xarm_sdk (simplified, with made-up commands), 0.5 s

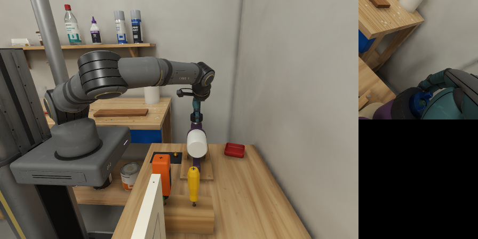R 468 193 209, 1 -2 -100, -1 100 -2, 56, tips 13 5 105, 18 74 106, 3 74 106. Base. Camera 452 -501 486, -8 92 -38, 100 7 -2
arm.set_servo_cartesian([468.4, 193.0, 209.4, -179.0, 0.3, -179.2])
arm.set_gripper_position(594)
arm.move_thumb(12.8, 5.0, 104.8)
arm.move_index(18.4, 74.0, 105.7)
arm.move_middle(3.3, 73.8, 105.6)
base.move(0.0, 0.0, 0.0)

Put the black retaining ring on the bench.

arm.set_servo_cartesian([466.6, 193.4, 206.9, -179.8, 0.4, -243.1])
arm.set_gripper_position(597)
arm.move_thumb(12.6, 4.6, 104.7)
arm.move_index(17.4, 74.1, 105.7)
base.move(0.0, -0.1, 0.0)
